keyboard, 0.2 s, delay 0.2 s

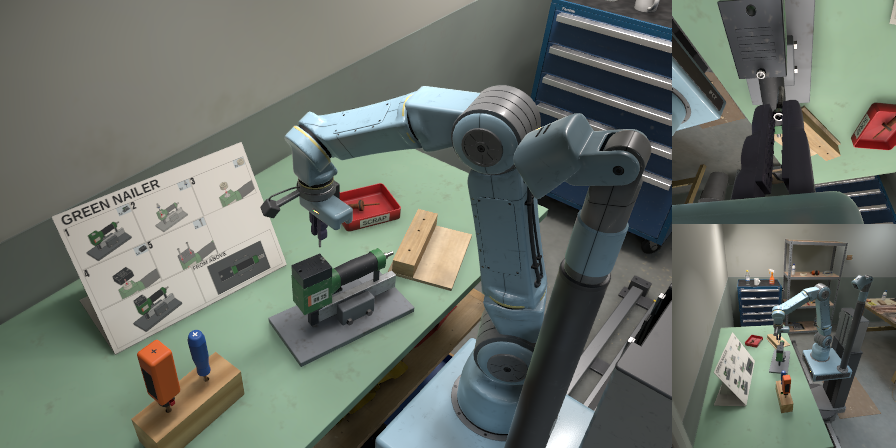R -36 767 908, 1 100 0, -65 1 76, 7. Base. Camera 1016, 0 64 77, 100 0 0

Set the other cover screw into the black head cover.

> a7 f7 s9 x7
